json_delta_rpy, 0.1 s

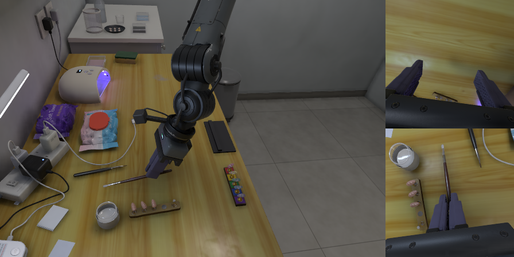R 508 -226 54, 44 4 -90, 8 -100 0, 7. L 434 167 116, 12 0 -99, 0 100 0, 94. Base. Camera 512 207 540, -16 -76 -63, -99 16 7

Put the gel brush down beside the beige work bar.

{"right": {"position": {"x": 0.1, "y": -0.9, "z": -6.1}, "rotation": {"roll": 0.9, "pitch": -5.6, "yaw": 3.8}, "grip": 0.07}}
